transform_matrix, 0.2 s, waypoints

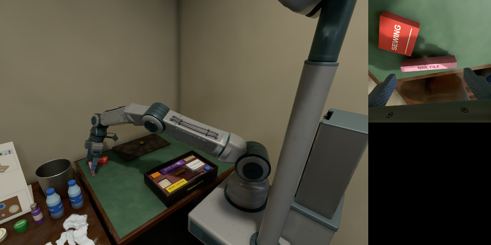R 745 304 52, 9 35 -93, -97 25 0, 110. Base. Camera -134 582 638, 61 -68 -41, -74 -67 2
matrix: -0.233 -0.968 0.091 0.745 -0.902 0.250 0.351 0.304 -0.362 0.000 -0.932 0.052; gripper: 0.110
base: 0.000 0.000 0.000

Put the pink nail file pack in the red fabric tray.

matrix: -0.233 -0.968 0.091 0.745 -0.903 0.250 0.350 0.304 -0.362 -0.001 -0.932 0.045
